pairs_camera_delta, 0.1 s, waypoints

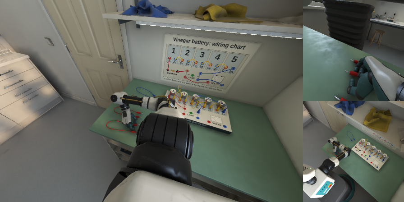R -112 173 722, 47 66 59, -13 71 -70, 11, tips 18 29 106, 18 66 107, 6 43 74, -10 41 66, -21 39 59. Base. Head -75 45. Camera 1484, 2 -70 -71

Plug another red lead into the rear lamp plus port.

position x=+0 y=+1 z=+1 rotation rx=+0.0 ry=+0.1 rz=+0.0 grip=-6 thumb thumb_x=-1 thumb_y=+4 thumb_z=+0 index index_x=+0 index_y=-3 index_z=+0 middle middle_x=+0 middle_y=+0 middle_z=+0 ring ring_x=+0 ring_y=+0 ring_z=+0 little little_x=+1 little_y=+0 little_z=+0 | base forward=+0 left=+0 turn_left=+0.0 | head pan=+0.2 tilt=+0.0
